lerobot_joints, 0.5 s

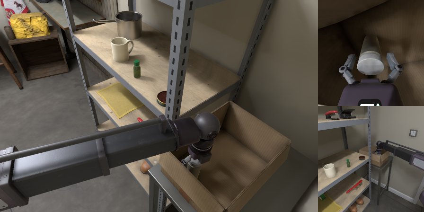R joints -26 160 152 0 -90 -94, 763 341 84, -1 0 -100, 87 49 -1, 70. Torso joints 579. Camera 658 -52 711, -5 72 -69, 99 10 4
{"j1.pos": -25.5, "j2.pos": 159.7, "j3.pos": 151.8, "j4.pos": 0.1, "j5.pos": -90.4, "j6.pos": -94.1, "grip.pos": 100, "t1.pos": 579.0}

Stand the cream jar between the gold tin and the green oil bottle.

{"j1.pos": -25.5, "j2.pos": 159.7, "j3.pos": 151.7, "j4.pos": 0.1, "j5.pos": -90.4, "j6.pos": -94.1, "grip.pos": 100, "t1.pos": 574.6}
